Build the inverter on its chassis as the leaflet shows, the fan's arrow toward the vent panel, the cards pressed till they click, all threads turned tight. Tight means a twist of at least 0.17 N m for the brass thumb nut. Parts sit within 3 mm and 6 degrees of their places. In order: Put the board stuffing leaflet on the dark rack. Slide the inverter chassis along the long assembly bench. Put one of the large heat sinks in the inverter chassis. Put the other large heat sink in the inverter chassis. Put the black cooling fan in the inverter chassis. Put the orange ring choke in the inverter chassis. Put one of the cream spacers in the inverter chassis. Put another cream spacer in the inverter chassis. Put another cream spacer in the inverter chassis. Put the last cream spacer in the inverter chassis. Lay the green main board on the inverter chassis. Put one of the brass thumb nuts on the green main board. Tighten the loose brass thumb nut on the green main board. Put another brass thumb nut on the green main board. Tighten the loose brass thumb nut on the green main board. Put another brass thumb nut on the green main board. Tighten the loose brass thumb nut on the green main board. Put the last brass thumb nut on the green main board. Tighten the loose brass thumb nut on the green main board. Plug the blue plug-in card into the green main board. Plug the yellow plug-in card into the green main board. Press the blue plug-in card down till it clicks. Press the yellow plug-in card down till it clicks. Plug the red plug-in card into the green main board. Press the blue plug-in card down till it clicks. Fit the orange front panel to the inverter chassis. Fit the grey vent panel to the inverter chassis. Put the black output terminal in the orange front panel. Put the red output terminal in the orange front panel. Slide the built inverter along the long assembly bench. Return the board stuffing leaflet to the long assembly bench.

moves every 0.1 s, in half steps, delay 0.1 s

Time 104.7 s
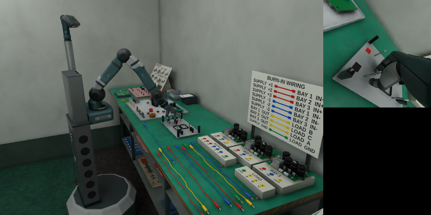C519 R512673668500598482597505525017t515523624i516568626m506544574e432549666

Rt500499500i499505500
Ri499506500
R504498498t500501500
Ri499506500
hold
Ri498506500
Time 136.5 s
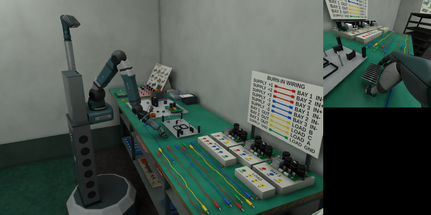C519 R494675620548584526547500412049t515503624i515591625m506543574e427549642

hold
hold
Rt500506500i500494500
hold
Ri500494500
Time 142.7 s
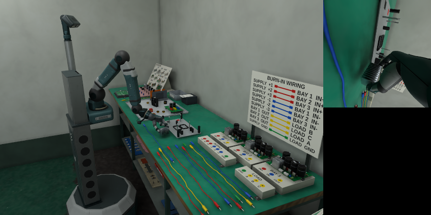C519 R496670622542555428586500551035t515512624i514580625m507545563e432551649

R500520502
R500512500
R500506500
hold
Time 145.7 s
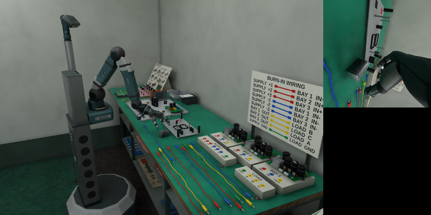C519 R496661622542555428586500551049t515503624i515591625m506544574e424544652

Rt521530500i507484502
Rt517526498i502476496
Rt514516497i500476493
Rt513507497i499476492
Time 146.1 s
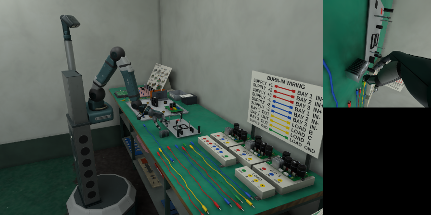C519 R496661622542555428586500551004t538531624i522566625m506535574e424544652

Rt512503497i499482494
Rt512502497i499488496
Rt512502495
Rt511502495
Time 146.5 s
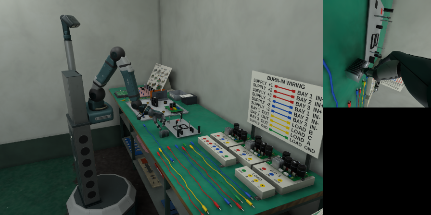C519 R496661622542555428586500551000t552536621i521544617m506535574e424544652

Rt511502494
Rt511501495
Rt510501495
R504498498507502511500t508502495
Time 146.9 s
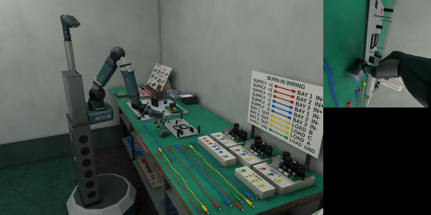C519 R496661622542555428586500551000t567538614i520541616m506535574e424544652

R512498495515506521500t507502495
R519496491524510534500t507502495
R523496491531514544500t506501496
R525494490533516548500
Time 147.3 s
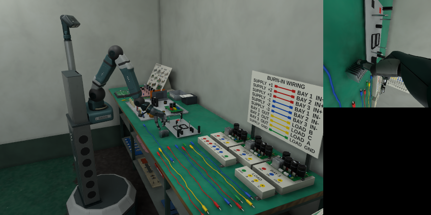C519 R497661621531567433587507548000t576540608i520541616m506535574e420542653

R527496490533518550500
R527500490531520550500
R527502490529522550500
R525506490527524552500
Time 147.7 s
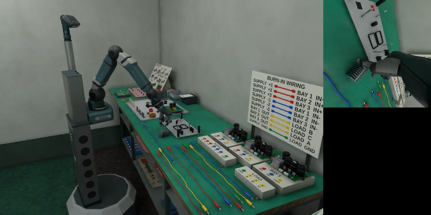C519 R502661619491587451586531540000t580540606i520541616m506535574e425545650

R523508489525522550500
R521510491519520543500
R516510493516518537500
R512510495510512527500
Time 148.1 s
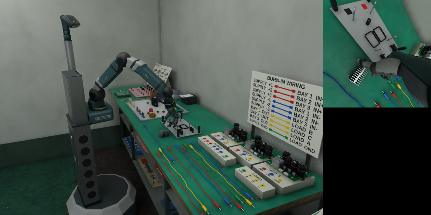C519 R506663618456584470578553534000t580540606i520541616m506535574e438558645

R508506495507508516500
R502502498503504508500
hold
hold
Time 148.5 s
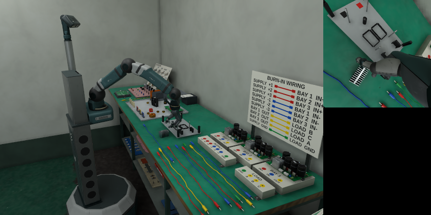C519 R507664618445580476573560532000t580540606i520541616m506535574e442563644

R500500500
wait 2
R485506491t501499500
R469514480
R463524478
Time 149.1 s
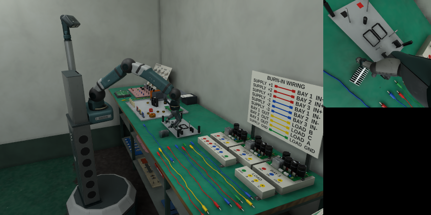C519 R504665616445580476573560532000t581540606i520541616m506535574e441562643

R469530480t501499500
R481536489
R492536495t501499500
R498530502t501498500
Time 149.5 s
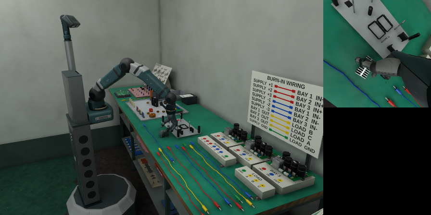C519 R499670613445580476573560532000t582539606i520541616m506535574e440562641

R500522504
R500512504t501498500
R500504502
hold
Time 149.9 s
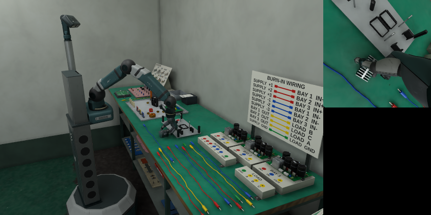C519 R499675614445580476573560532000t583537606i520541616m506535574e442564640

Rt500499500
Rt484510507
Rt482516505
Rt482515505
Rt482517501i500500499
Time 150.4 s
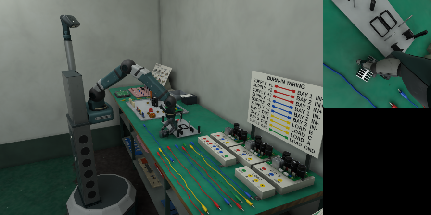C519 R499675614445580476573560532000t574541610i520542616m506535574e442564641

Rt481518501
Rt481518501i500498498
Rt487512502
hold
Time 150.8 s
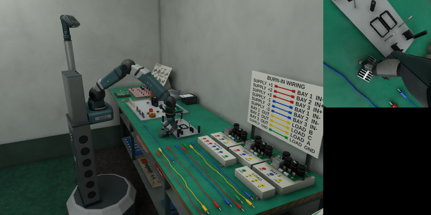C519 R499675614445580476573560532000t572542610i521543616m506535574e441564641

hold
hold
R500494500
R500484500
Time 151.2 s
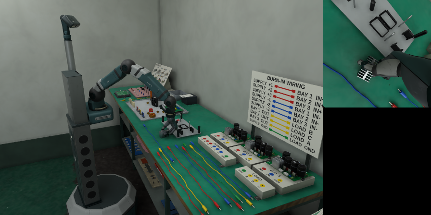C519 R499675614445580476573560532000t573540610i521542616m506535574e441564640

R500464500
R500444502
R504416504500496500500
R507402513500488500500
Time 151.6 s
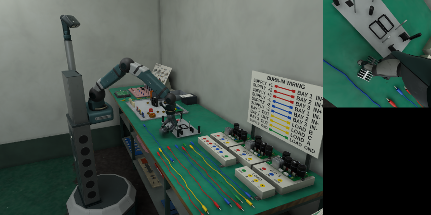C519 R499668614445580476573560532000t573540610i522544617m506535574e439560642

R520418531500468500500
R533450548500450500500
R540480557500440500500
R540494559500438500500
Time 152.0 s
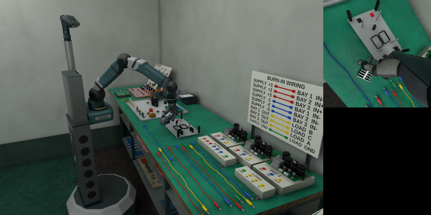C519 R503652619452580464565560547000t573540610i522544617m506535574e436555647

R540500559500438500500
R540500559500438498500
R540500559500438498500
R538500559500440498500
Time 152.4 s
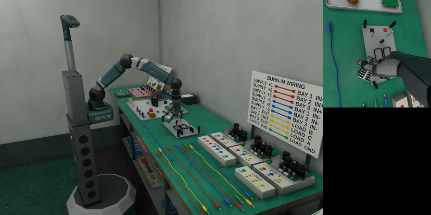C519 R513651631474580446538560571000t573540610i522544617m506535574e439557653

R538500559500440498500
R540504559498438498500
R538522555498440498500
R535544548498448498500
